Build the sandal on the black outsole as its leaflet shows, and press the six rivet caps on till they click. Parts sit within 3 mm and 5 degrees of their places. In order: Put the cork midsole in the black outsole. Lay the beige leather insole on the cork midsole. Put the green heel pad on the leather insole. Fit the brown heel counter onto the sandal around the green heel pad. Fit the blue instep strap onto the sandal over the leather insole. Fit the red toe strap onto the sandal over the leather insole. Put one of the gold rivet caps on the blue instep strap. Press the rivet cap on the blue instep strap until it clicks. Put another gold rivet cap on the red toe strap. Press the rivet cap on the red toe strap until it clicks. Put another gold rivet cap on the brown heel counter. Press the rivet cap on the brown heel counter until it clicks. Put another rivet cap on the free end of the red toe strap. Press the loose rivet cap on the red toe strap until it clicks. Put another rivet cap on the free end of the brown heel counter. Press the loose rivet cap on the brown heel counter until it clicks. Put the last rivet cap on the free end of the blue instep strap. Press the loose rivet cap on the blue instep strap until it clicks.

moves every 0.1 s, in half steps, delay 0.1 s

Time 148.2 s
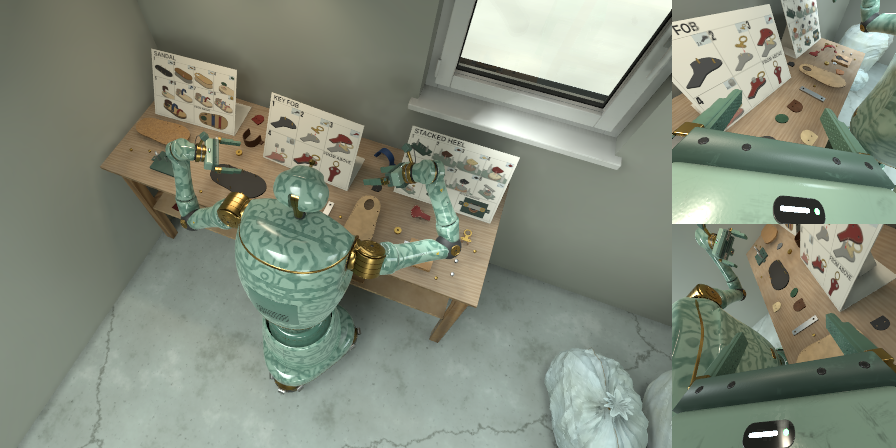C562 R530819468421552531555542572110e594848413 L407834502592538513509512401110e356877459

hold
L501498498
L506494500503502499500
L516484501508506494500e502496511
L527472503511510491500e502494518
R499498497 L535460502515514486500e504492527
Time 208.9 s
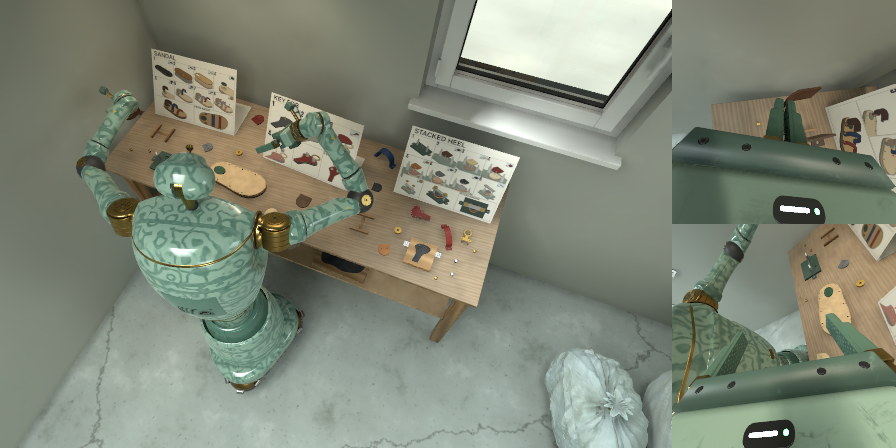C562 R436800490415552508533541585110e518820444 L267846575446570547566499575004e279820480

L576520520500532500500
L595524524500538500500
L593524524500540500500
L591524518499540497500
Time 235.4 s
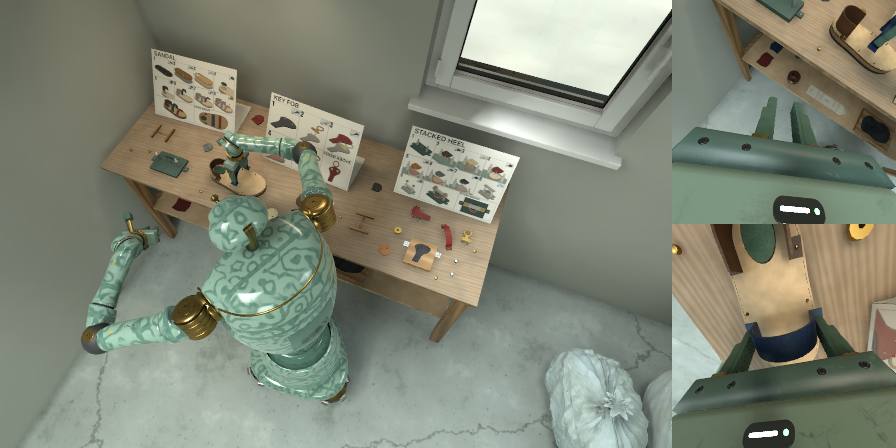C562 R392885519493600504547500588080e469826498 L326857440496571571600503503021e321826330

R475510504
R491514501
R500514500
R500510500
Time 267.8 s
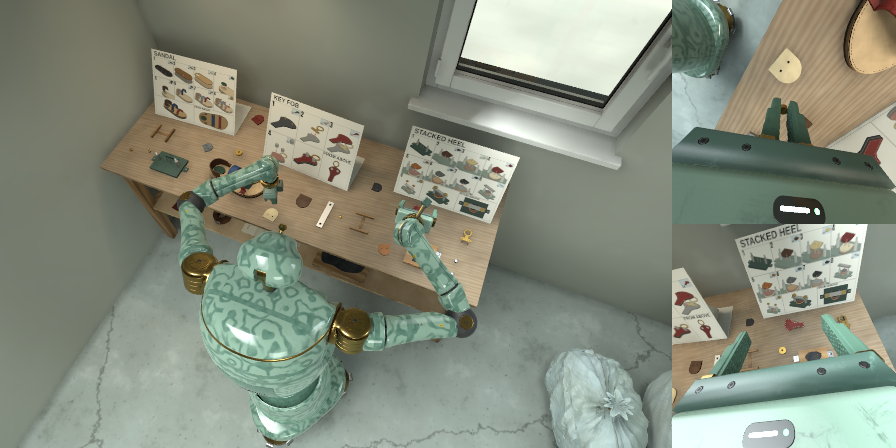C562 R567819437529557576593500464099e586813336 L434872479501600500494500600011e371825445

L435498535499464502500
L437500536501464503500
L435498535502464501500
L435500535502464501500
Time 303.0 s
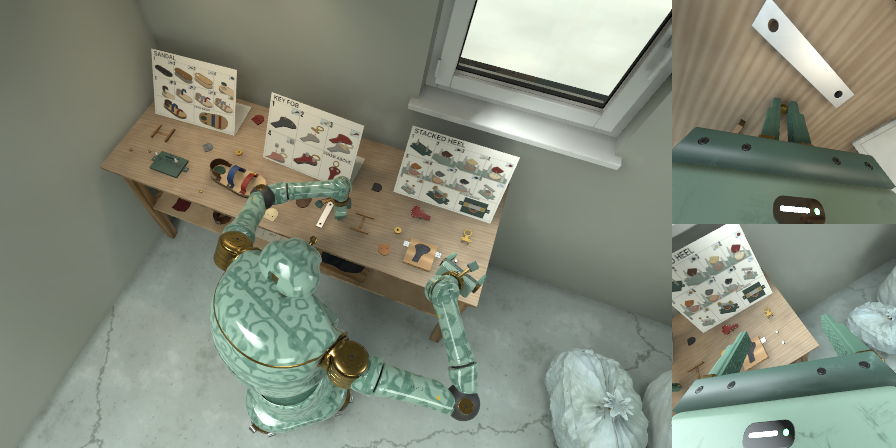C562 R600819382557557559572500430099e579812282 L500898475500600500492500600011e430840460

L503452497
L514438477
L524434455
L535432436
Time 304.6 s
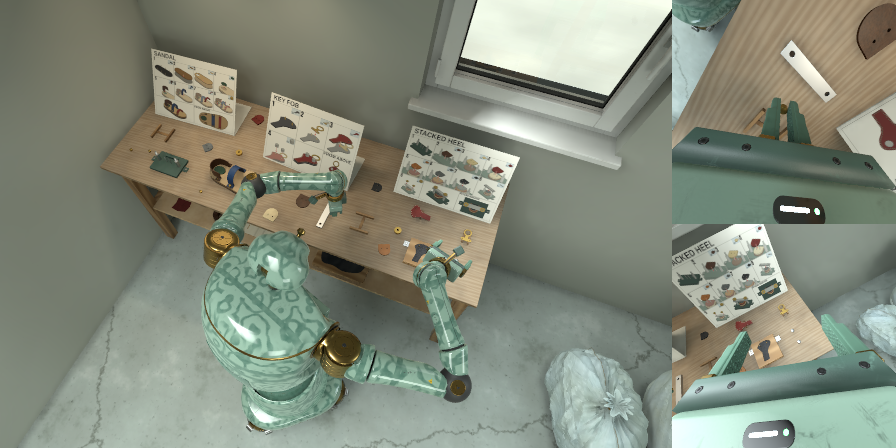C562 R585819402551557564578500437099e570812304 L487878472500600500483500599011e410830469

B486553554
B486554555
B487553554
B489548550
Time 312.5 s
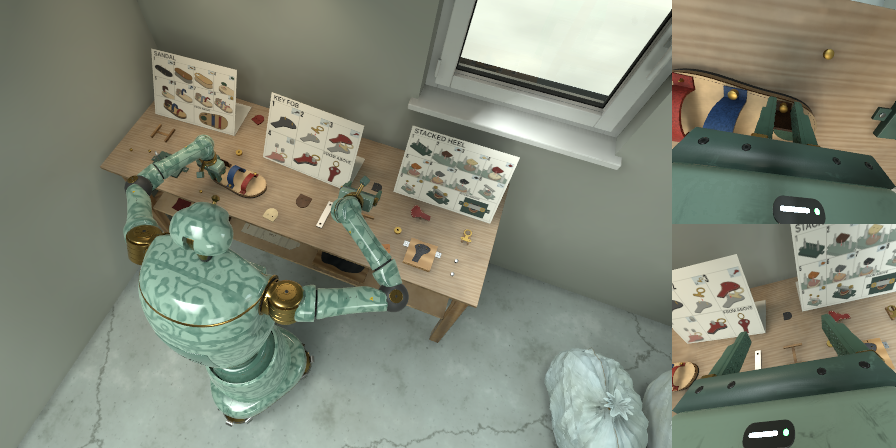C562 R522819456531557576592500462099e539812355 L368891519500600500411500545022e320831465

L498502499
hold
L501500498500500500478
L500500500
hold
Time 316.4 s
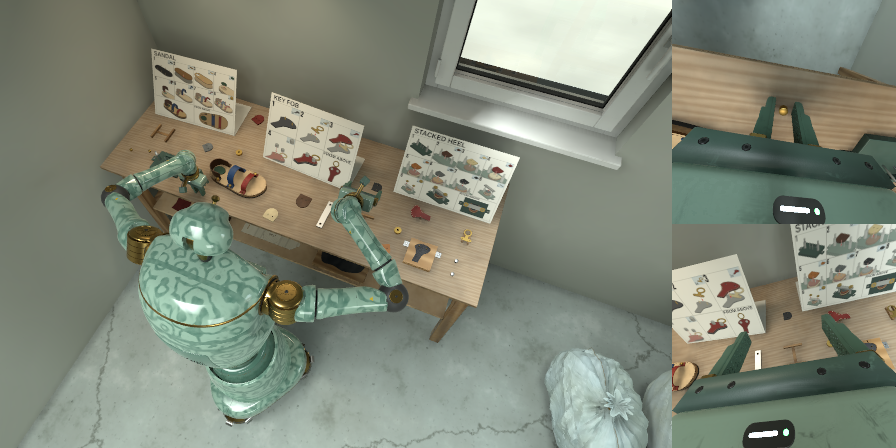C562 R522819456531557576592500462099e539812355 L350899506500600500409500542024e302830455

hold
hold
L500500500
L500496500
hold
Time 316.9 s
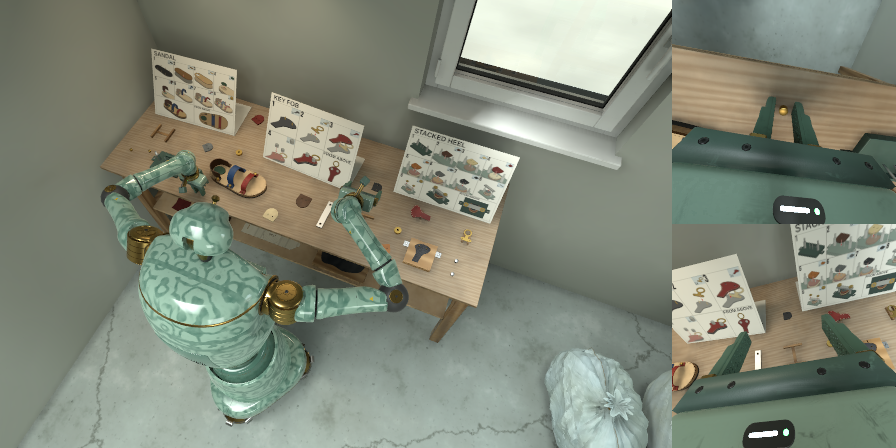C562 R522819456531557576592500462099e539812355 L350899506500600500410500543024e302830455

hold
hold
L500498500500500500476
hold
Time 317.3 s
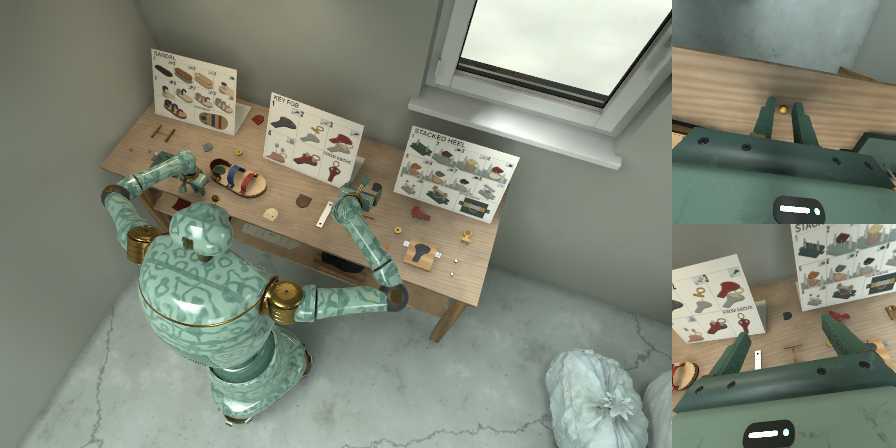C562 R522819456531557576592500462099e539812355 L350898507500600500410500543024e302829455

hold
hold
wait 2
L498478499
L503460499
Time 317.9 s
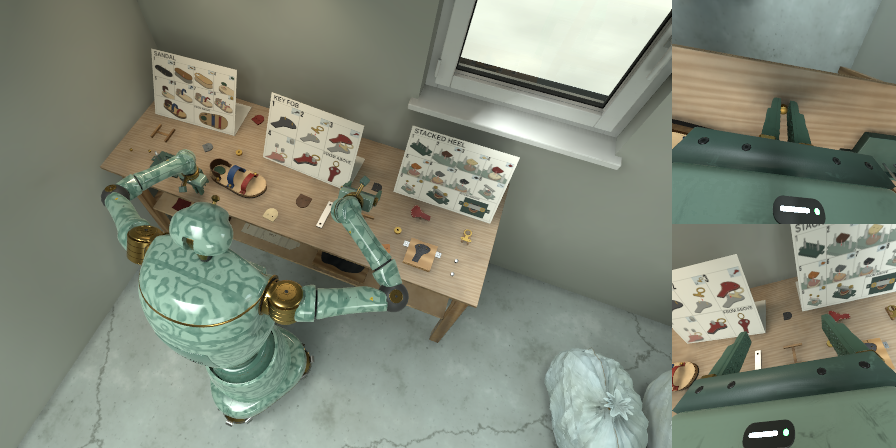C562 R522819456531557576592500462099e539812355 L350897507500600500410500543011e302829455

L522454499
L546460495
L570466492
L588470490500502500500
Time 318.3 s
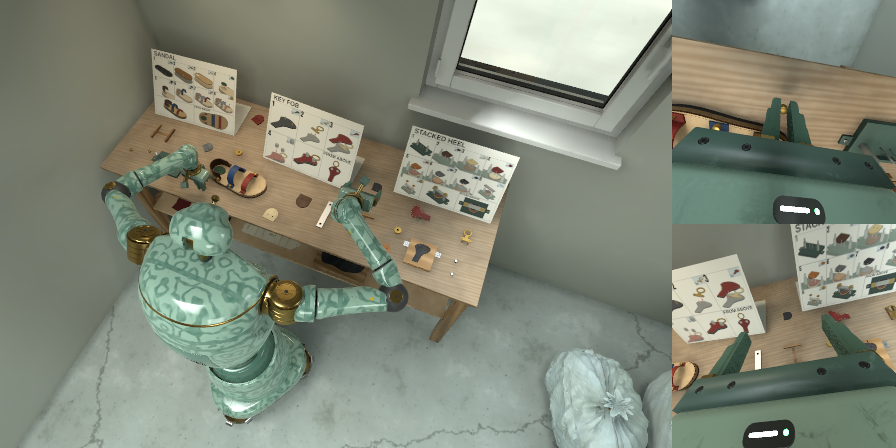C562 R522819456531557576592500462099e539812355 L356889506500600500410500543011e303827456

L595472488
L596472486
L595472488
L597472489501502498500
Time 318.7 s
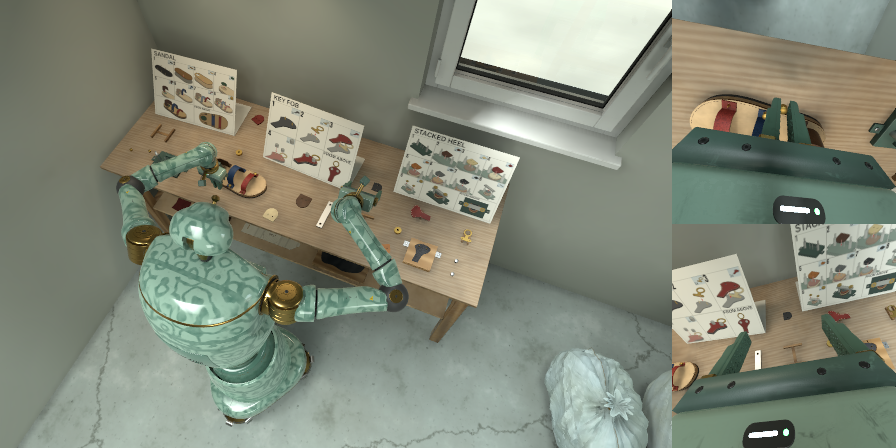C562 R522819456531557576592500462099e539812355 L378883503500600500410500544011e318828465

L597474489
L589474486
L556484492
L520492496
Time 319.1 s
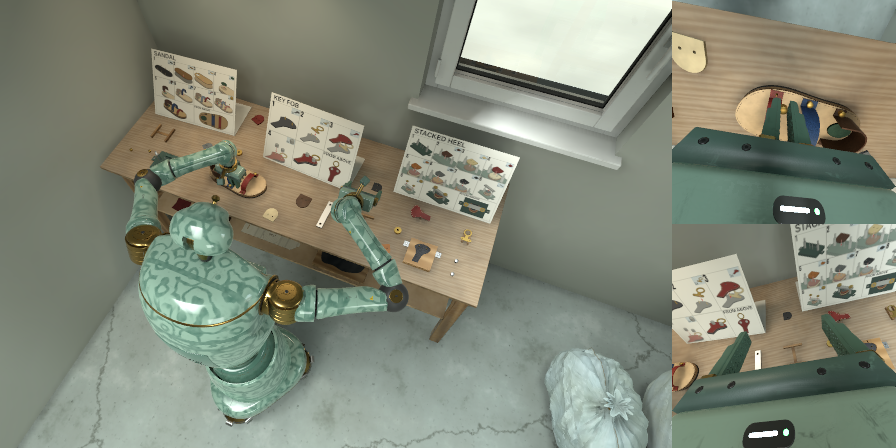C562 R522819456531557576592500462099e539812355 L396878501500600500410500544011e331826470

hold
hold
L500522500500502500500
L502544501
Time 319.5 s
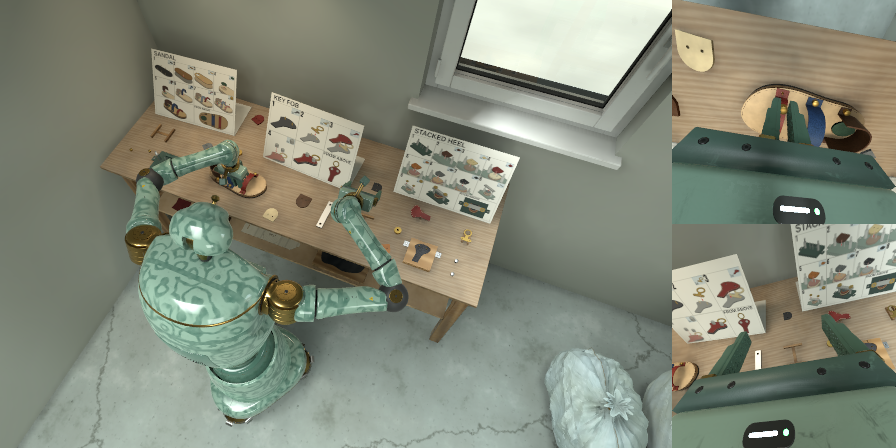C562 R522819456531557576592500462099e539812355 L396878501501600500410501544011e331826470

L501552503
L501542503
L500530500
L501520498
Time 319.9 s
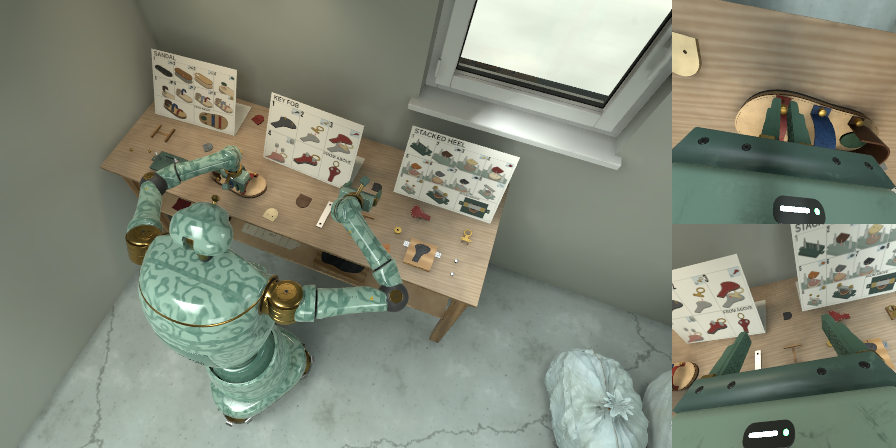C562 R522819456531557576592500462099e539812355 L396888502500600500411500545011e332831469

L501514498
L498510499
L498508499
L498508499
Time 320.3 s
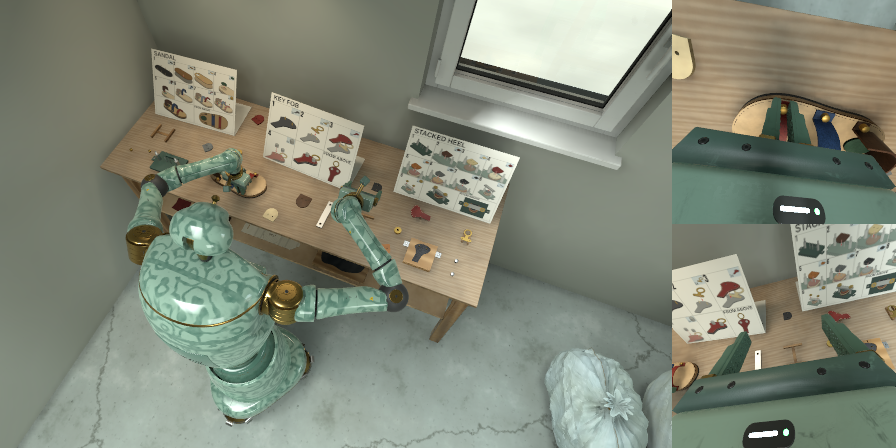C562 R522819456531557576592500462099e539812355 L396891502500600500411500545011e333833468

L500506500
hold
hold
hold
L498502499499500502511
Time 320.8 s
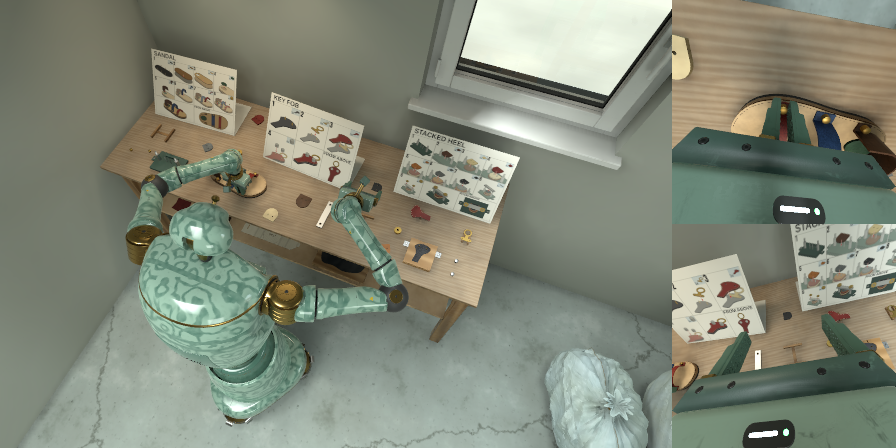C562 R522819456531557576592500462099e539812355 L396892502500600500411500545011e333834468

hold
L500496500500500500500
L501484498
L501476498
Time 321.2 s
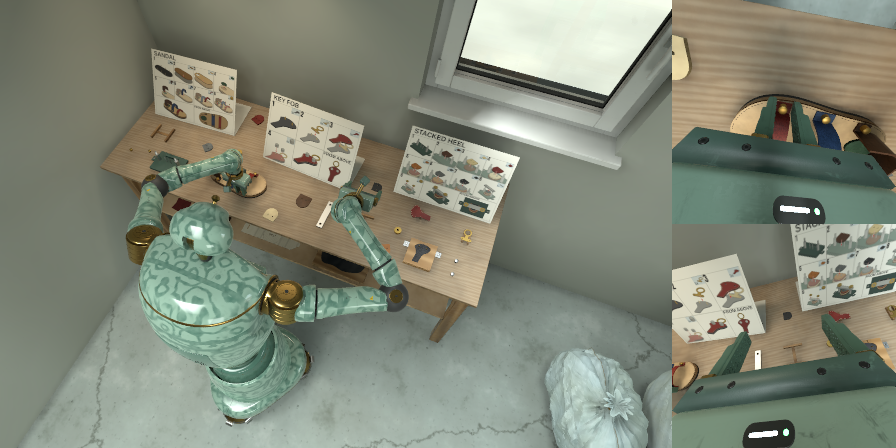C562 R522819456531557576592500462099e539812355 L396891502500600500411500545022e333833468

L498482499
hold
hold
L500498500500500500478
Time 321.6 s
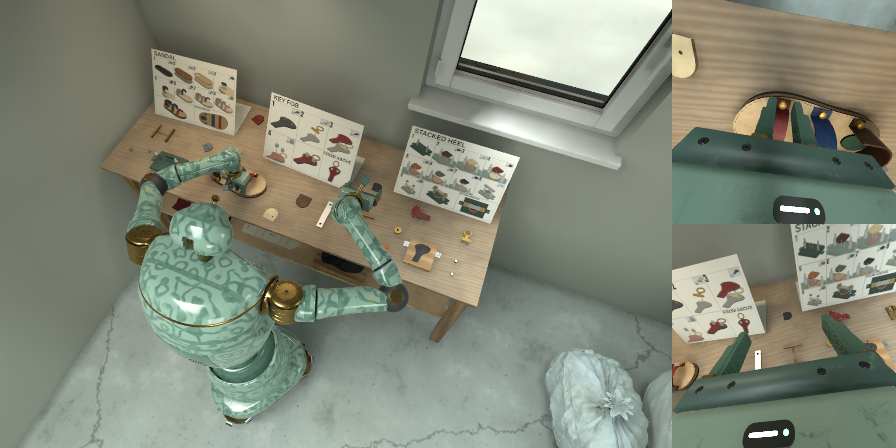C562 R522819456531557576592500462099e539812355 L396889502500600500411500545022e332832469

hold
hold
L501500498
hold
L501506498
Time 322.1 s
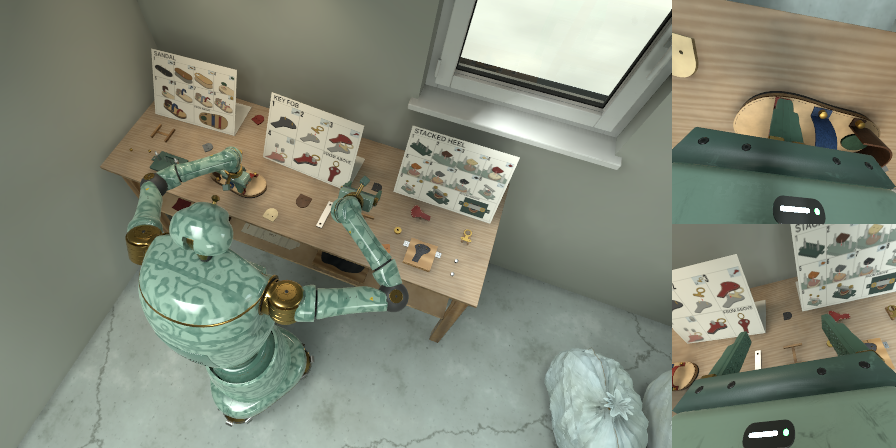C562 R522819456531557576592500462099e539812355 L396889502500600500411500545000e332832469

L498512499
L498516499
L498518499
L498524499
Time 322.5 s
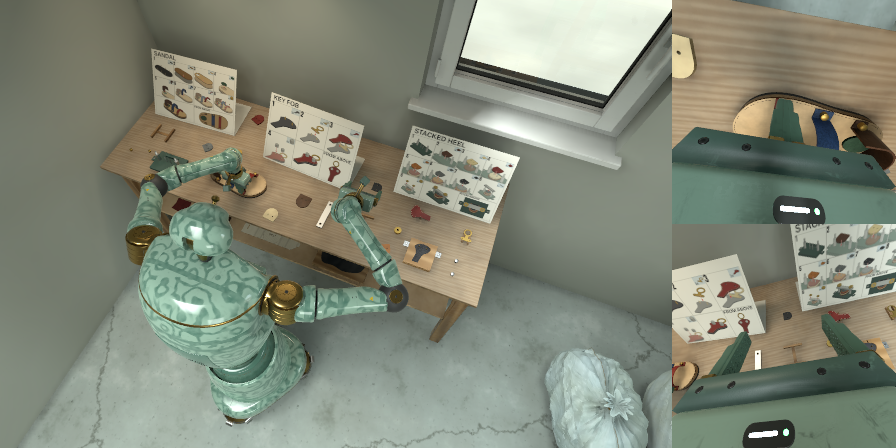C562 R522819456531557576592500462099e539812355 L396890502500600500411500545000e333833468

L498530499
hold
L498526499
L498510499
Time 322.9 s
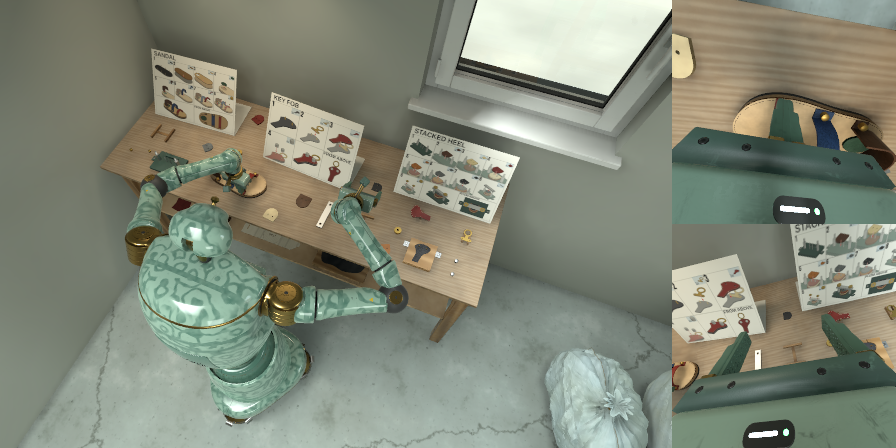C562 R522819456531557576592500462099e539812355 L396890502500600501411500545000e333833468

L498492499497500501522
L498488499
hold
hold
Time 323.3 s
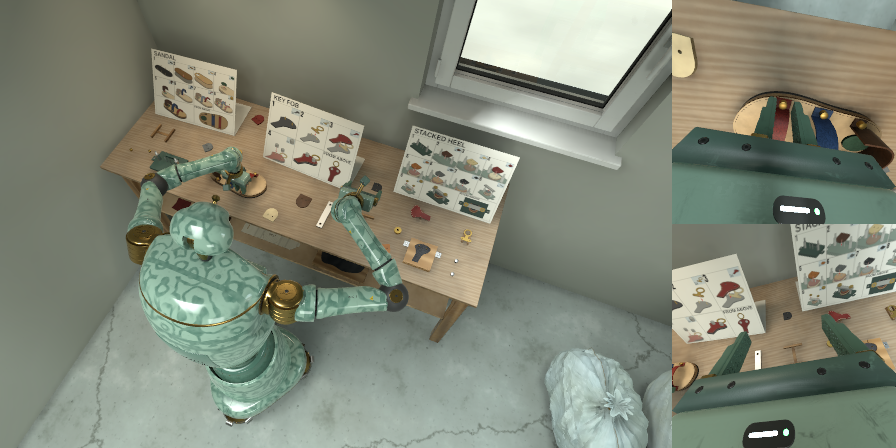C562 R522819456531557576592500462099e539812355 L396889502500600500411500545022e333832469

hold
L500510500
L499518497
L499516497
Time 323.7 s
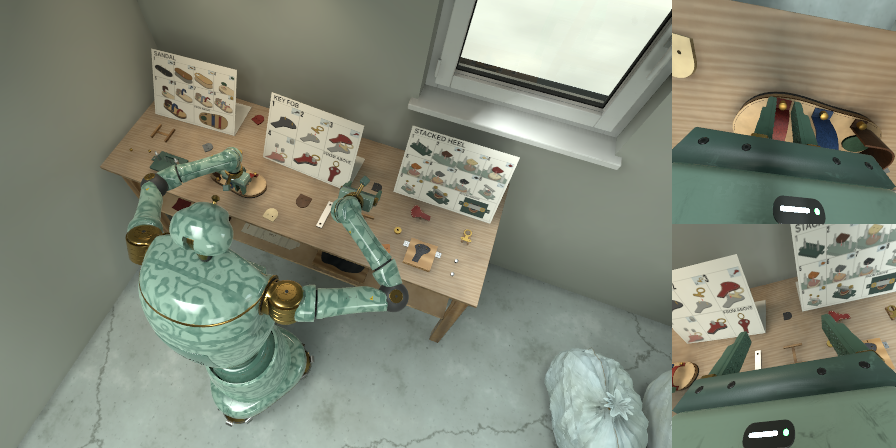C562 R522819456531557576592500462099e539812355 L396891502500600499411500545022e333833469

L500508500
hold
hold
L499500497500500500478
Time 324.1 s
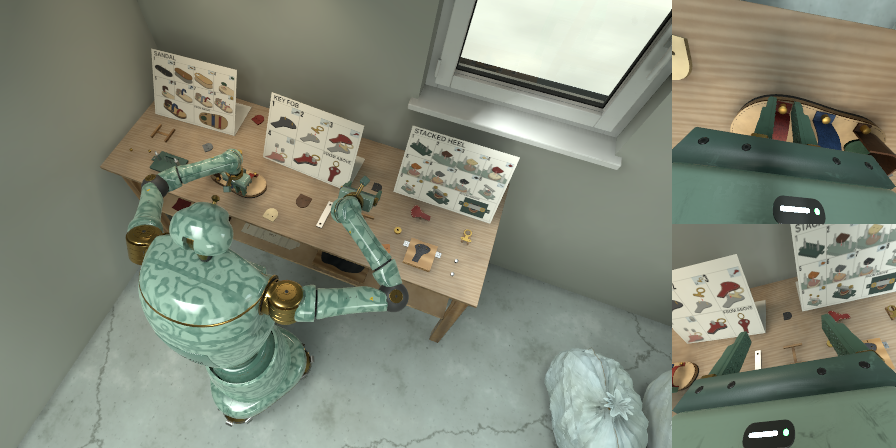C562 R522819456531557576592500462099e539812355 L396892502500600500411500545022e333834468

hold
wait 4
L500496500
L500492500
hold
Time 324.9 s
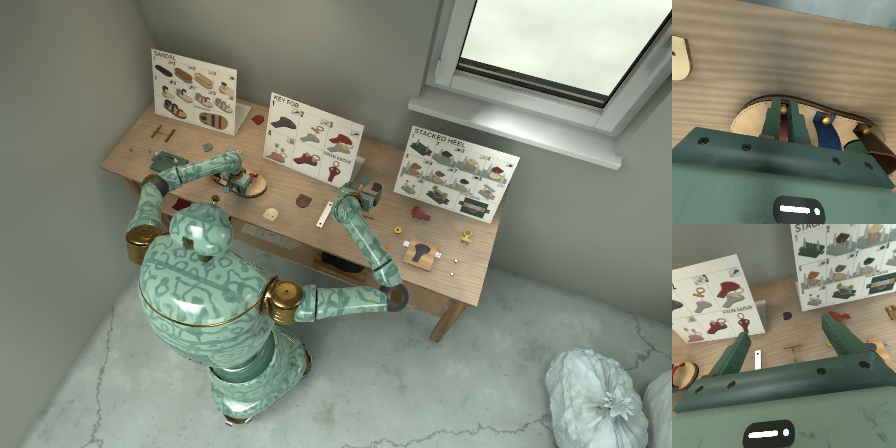C562 R522819456531557576592500462099e539812355 L396892502500600499411500545011e333833468

hold
hold
L500500500
L500504500503500499513
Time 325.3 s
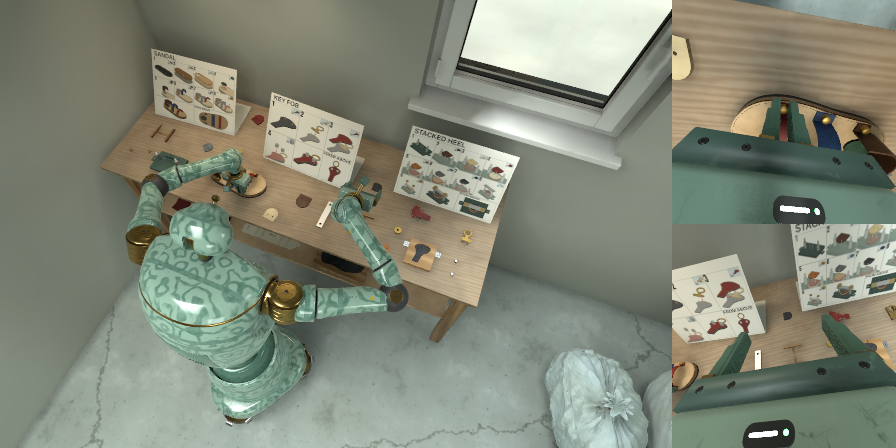C562 R522819456531557576592500462099e539812355 L396891502500600499411500545011e333833468

hold
L499500497500500500500
L499500497
hold
hold
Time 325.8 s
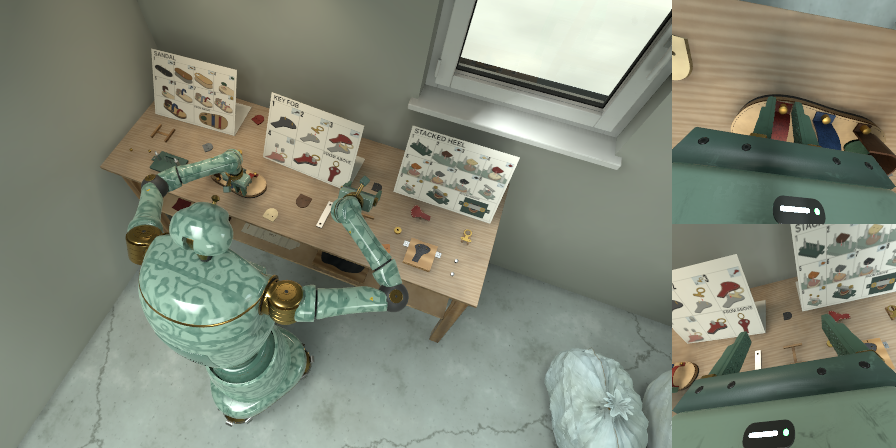C562 R522819456531557576592500462099e539812355 L396892502500600500411500545024e333834468

hold
L500474500
L500446500
L499418502
L500404500
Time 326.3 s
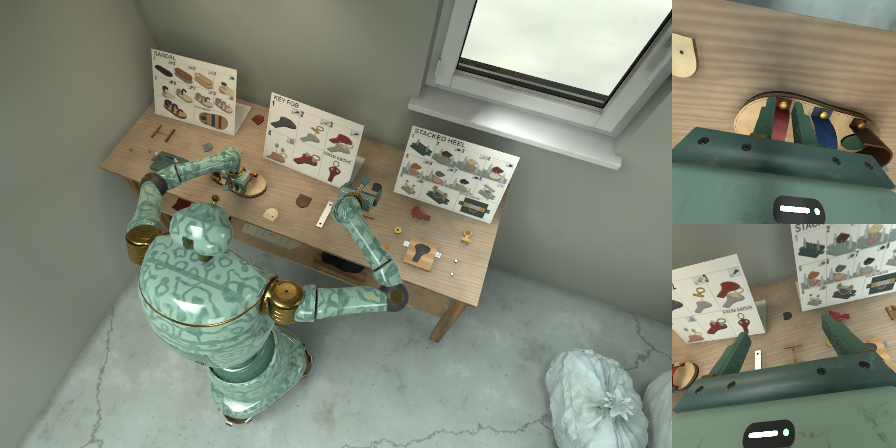C562 R522819456531557576592500462099e539812355 L396885502500600500411500545024e332829470

L500394500
L499400502e501448511
L497436501e502470507
L500476500
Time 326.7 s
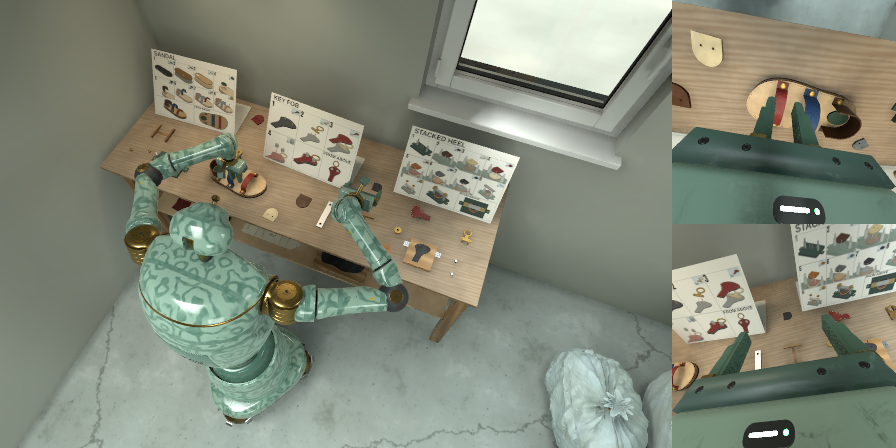C562 R522819456531557576592500462099e539812355 L396866502500600500411500545024e331820472

hold
hold
hold
B502503500
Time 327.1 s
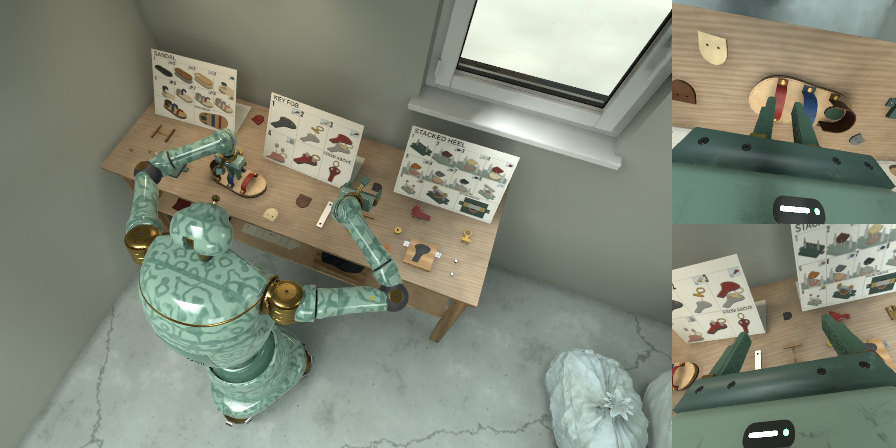C562 R522819456531557576592500462099e539812355 L396863502500600500411500545024e332818472

B505507500
L497500501 B509512500
B512517500
B515522500
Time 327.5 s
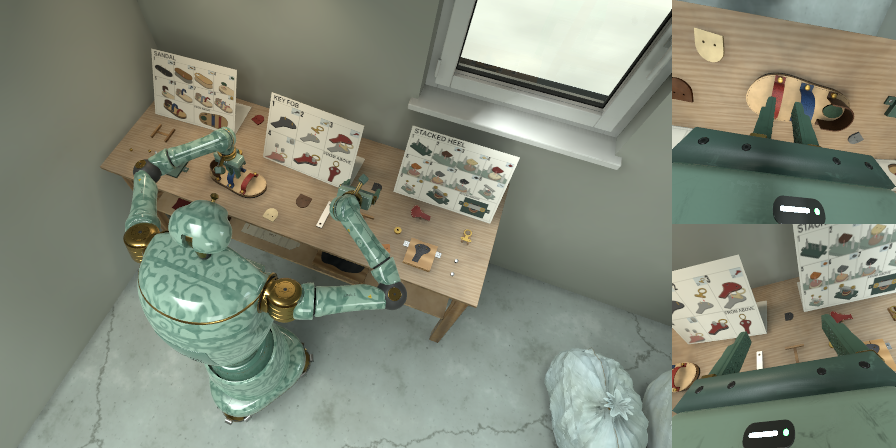C562 R520819460531557576592500462099e536812360 L394863506500600500411500545024e329818477

B518526499
B521530499
B523532500
B524534500
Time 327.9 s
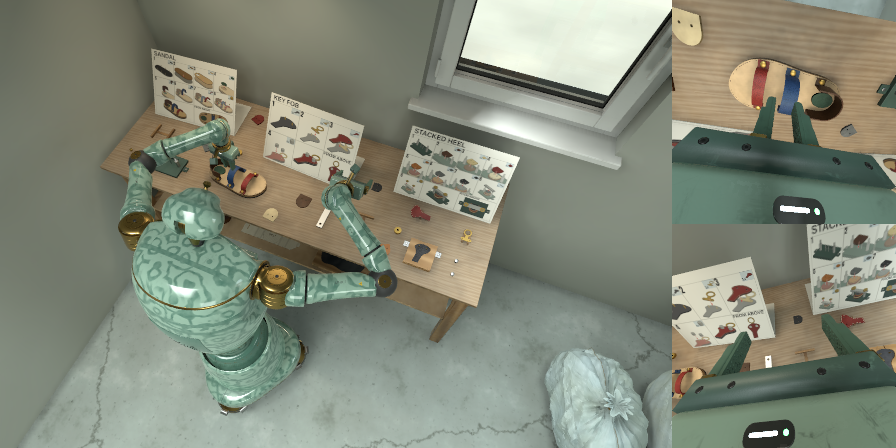C562 R514819470531557576592500461099e530812369 L388863516500600500411500545024e323818486

B524535500
B524535499
B524534500
B523532500
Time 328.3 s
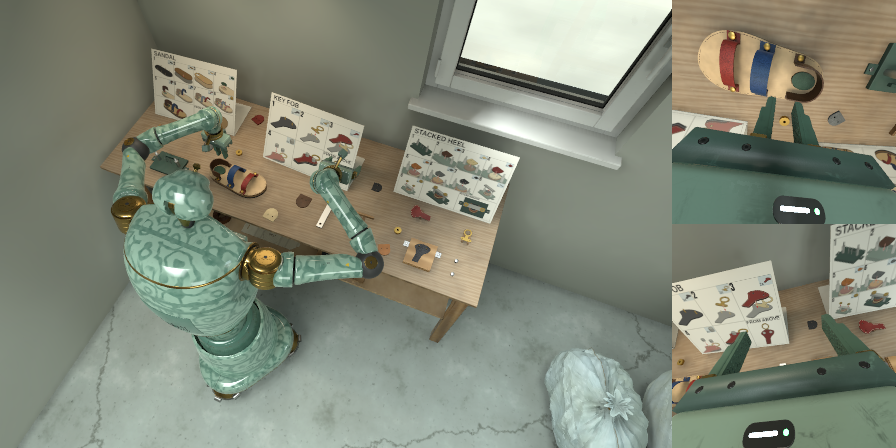C562 R504819485532557576592500461099e521812384 L378863531500600500411500545024e314818501

B521530500
B519527499
B517524499
B514520500
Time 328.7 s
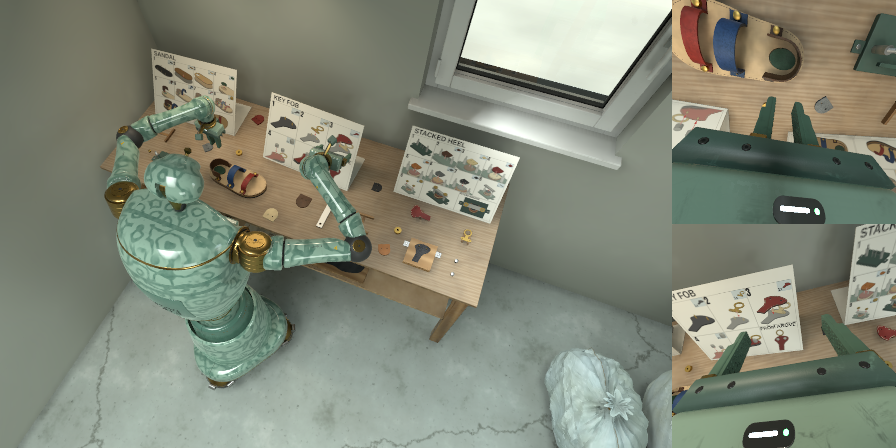C562 R496819498532557575592500461099e513812397 L370863544500600500411500545024e306818514

B510515500
B506509500
hold
hold
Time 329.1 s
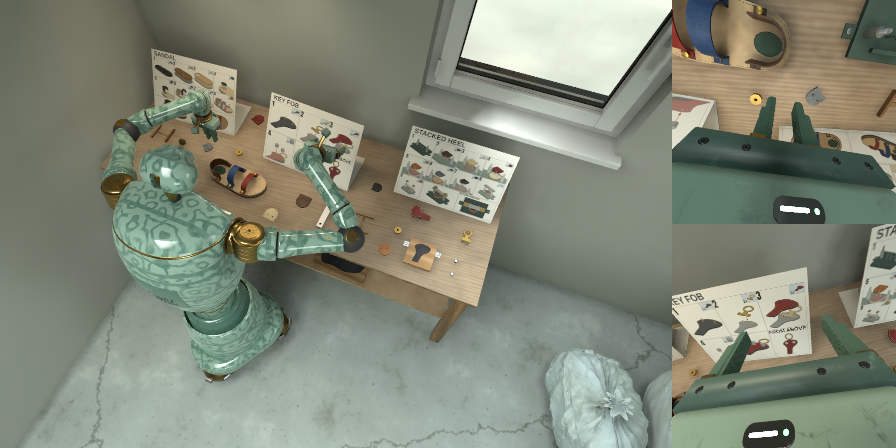C562 R492819505532557575592500461099e508812404 L366863551500600500411500545024e302818521

hold
hold
hold
L471482505500484500500
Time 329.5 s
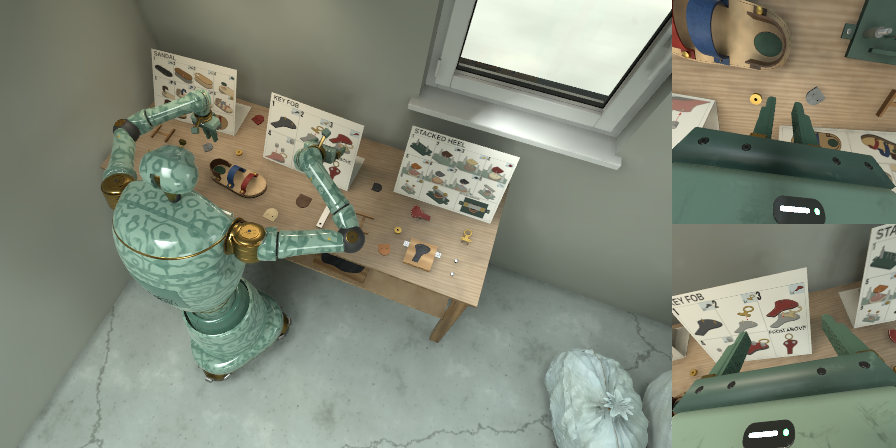C562 R492819505532557576592500461099e508812404 L366863551500600500411500545024e302818521

L442464510500468500500
L425456510500462500500
L425460510500462500500
L428466513499462502500
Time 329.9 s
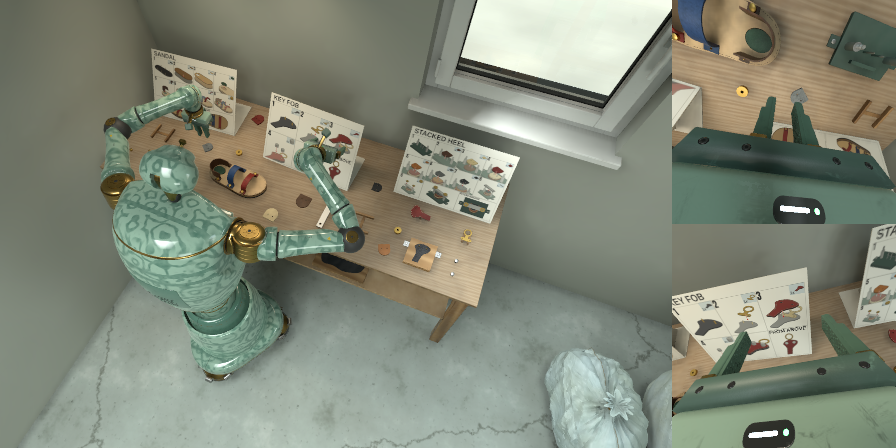C562 R492819505532557576592500461099e508812404 L354856552501600500403501525024e290812518

L428472513499460502500
L428478513500460500500
L427484511502462501500
L427492511501462503500
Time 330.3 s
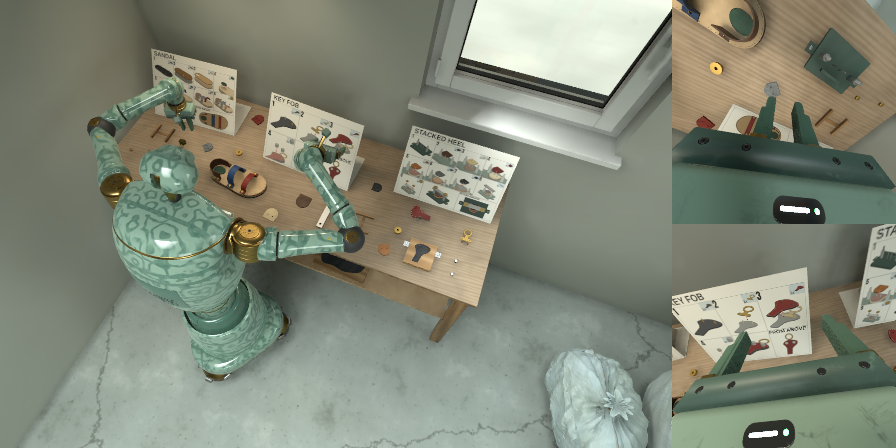C562 R492819505532557576592500461099e508813404 L339851555501600500400501497024e280808514

L428496511499462502500
L428498511500462500500
L427500511500462500500
L427500511499460502500
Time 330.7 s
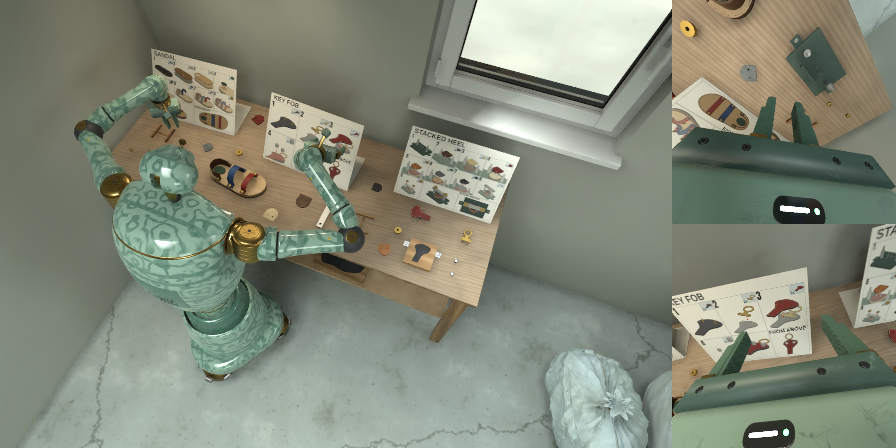C562 R492819505532557576592500461099e508813404 L326851557501600500404501473024e274807509

L428500511499460502500
L430504512502462501500
L430512512502464501500
L431528510499464502500
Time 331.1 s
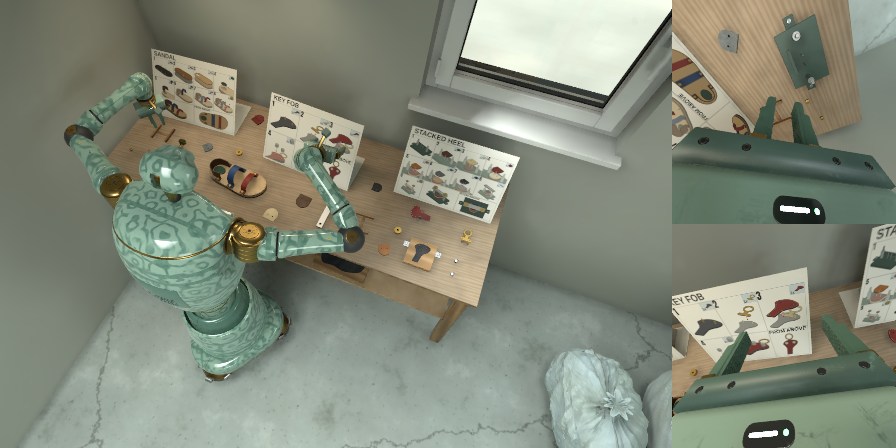C562 R492819505532557576592500461099e508812404 L309851560501600500417501444024e265807503

L434544509499464502500
L436560508502466501500
L438572508502468501500
L439582506500470500500
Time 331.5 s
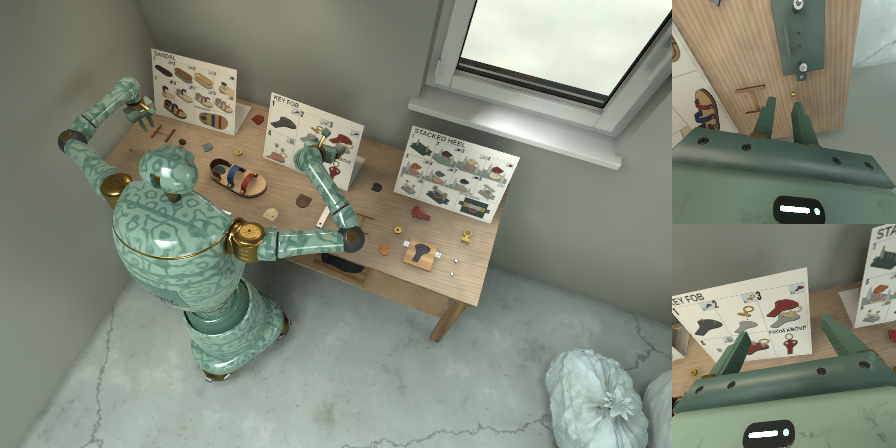C562 R492819505532557576592500461099e508812404 L295862562500600500434500425024e261810498

L442590508500470500500
L442592508502468501500
L445586506502470501500
L465554505502482501500
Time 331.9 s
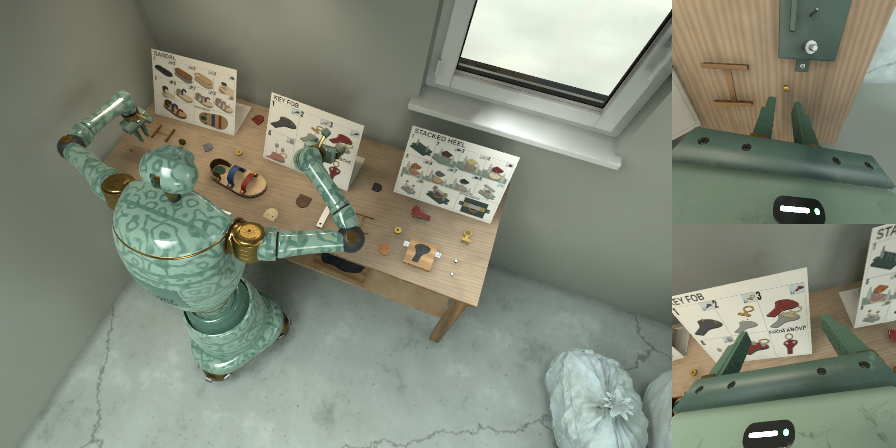C562 R492819505532557576592500461099e508812404 L283881564500600500453500412024e261814497

L487520502
hold
hold
hold
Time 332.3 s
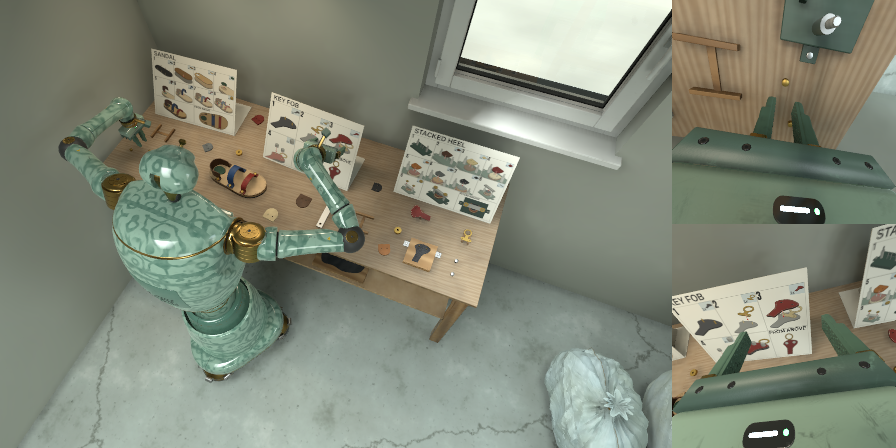C562 R492819505532557576592500461099e508812404 L280885565500600500458500409024e261815497

hold
L510526495
L518554491
L515558493
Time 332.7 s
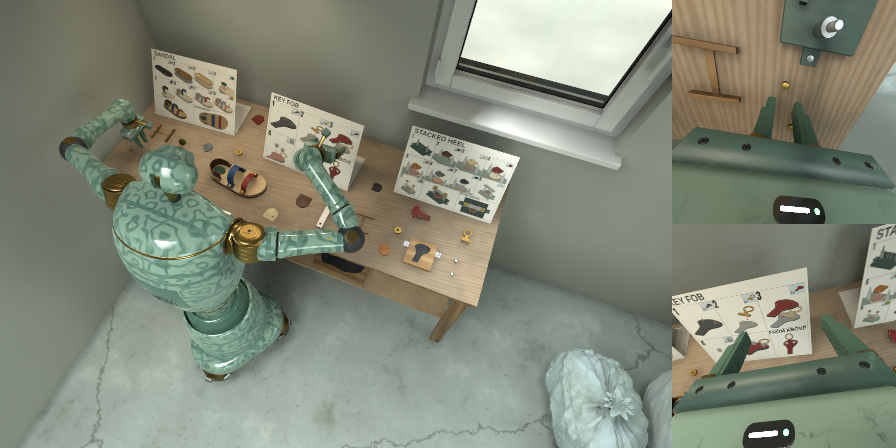C562 R492819504532557576592500461099e508812404 L282891564500600500457500410024e262816498

L510544497
L505530498500500500500
L503522499
L501512498
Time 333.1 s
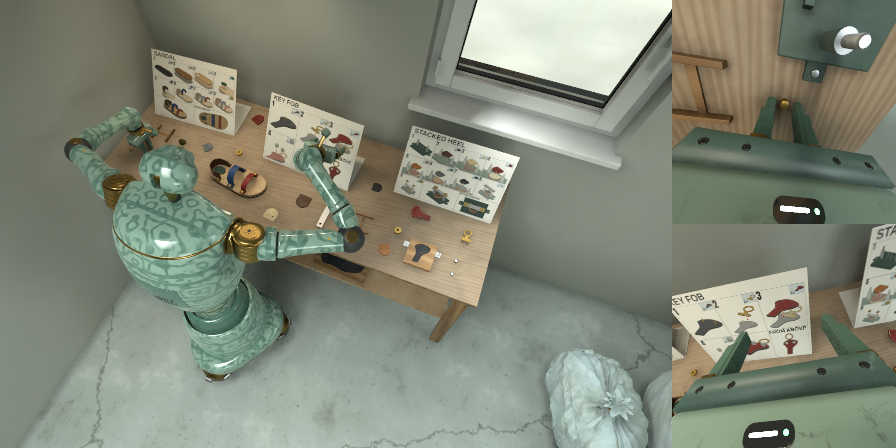C562 R492819505532557576592500461099e508812404 L283898564500600500457500410024e263819499

hold
hold
L498500499
L496496501
hold
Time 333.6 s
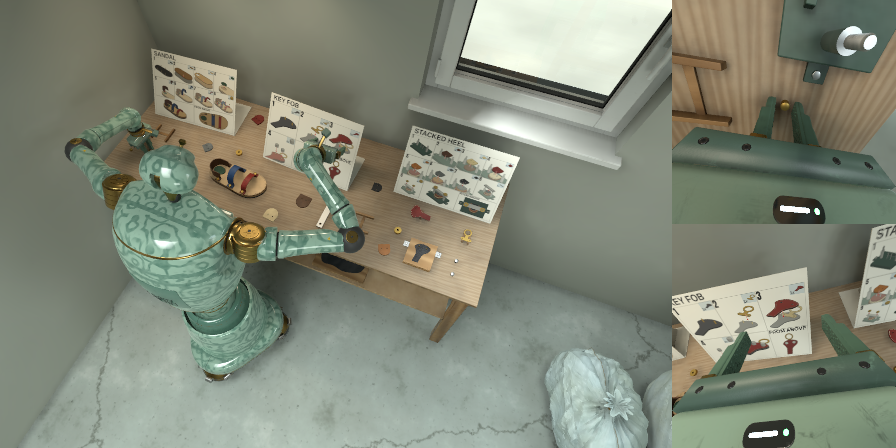C562 R492819505532557576592500461099e508813404 L283898564500600501457501410024e263819499

hold
hold
L501498498500500500476
hold
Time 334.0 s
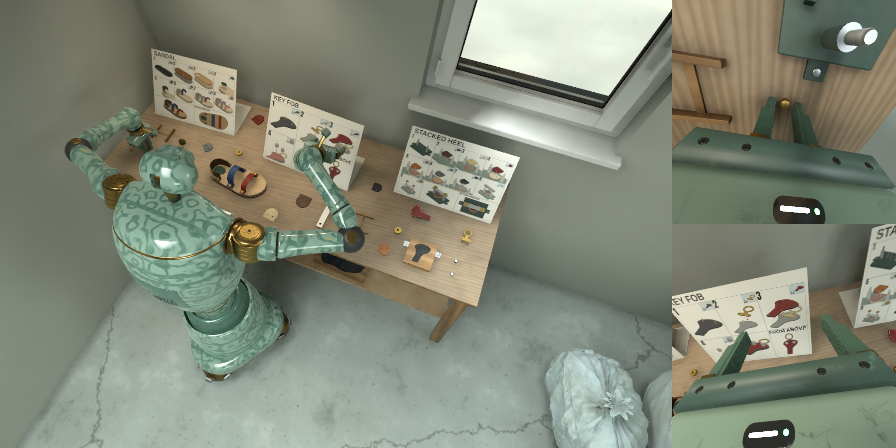C562 R492819505532557576592500461099e508812404 L283898564500600500457500410016e263819499

hold
hold
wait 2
L500476500
L500448500
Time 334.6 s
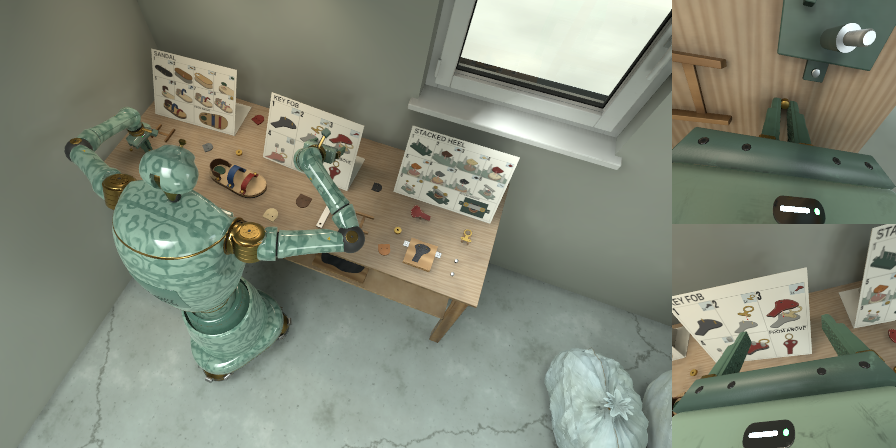C562 R492819505532557575592500461099e508813404 L283897564500600500457500410011e263819499

L499422502
L502410501
L511410499500504500500
L524420498500510500500
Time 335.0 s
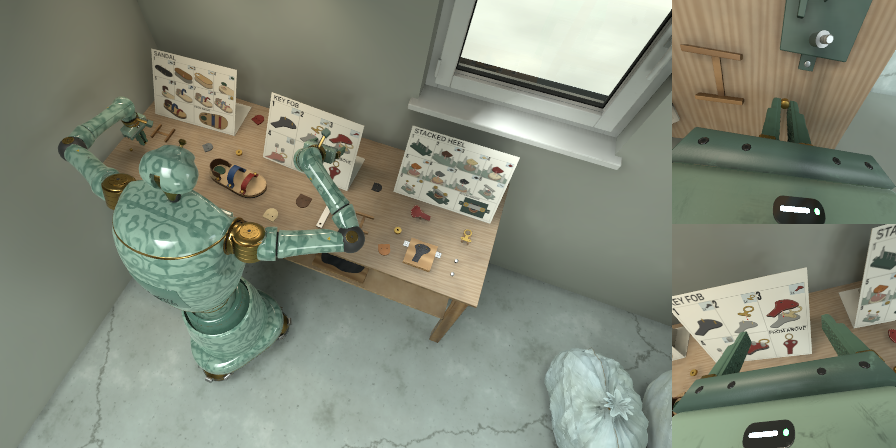C562 R492819505532557576592500461099e508812404 L283881564500600501457501410011e260815497

L542440495498520499500
L558460492498528499500
L571478490498532499500
L578488489500534500500
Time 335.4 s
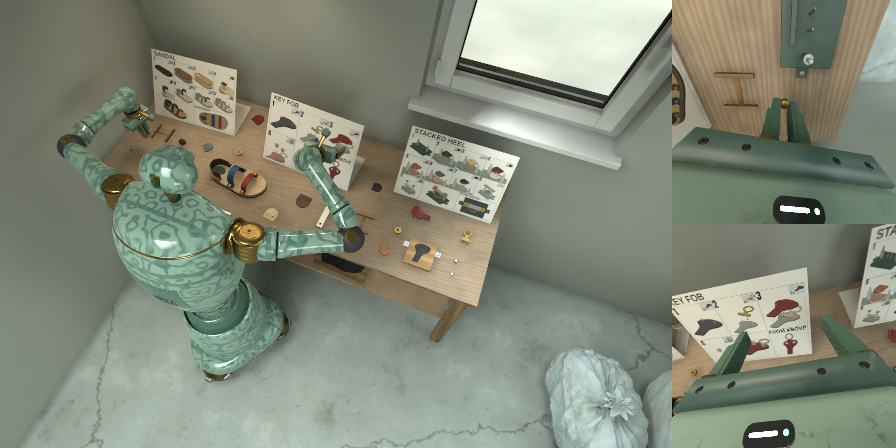C562 R492819505532557575592500461099e508812404 L295870562500600500441500419011e262812499

L585496487500538500500
L585498487500540500500
L587500487498540499500e534502531
L587500487499538497500
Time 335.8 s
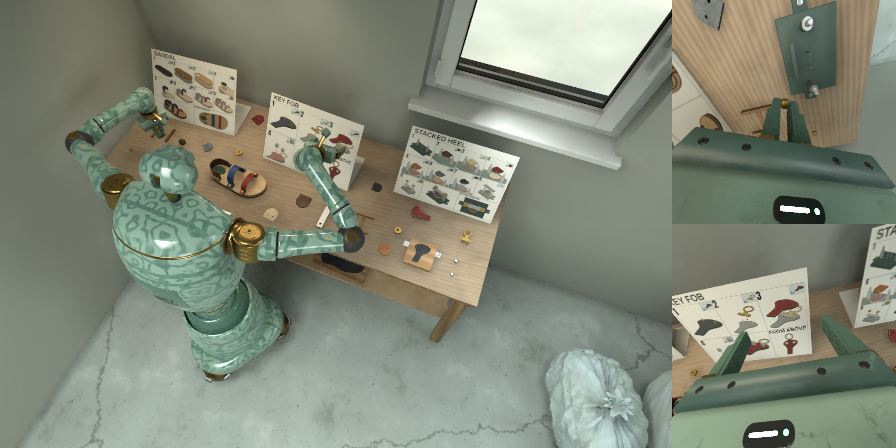C562 R492819505532557575592500461099e508812404 L313869560499600500421499439011e268813504

L587500487501540498500
L585500487501540498500
L585498487500540500500
L587498487500538500500
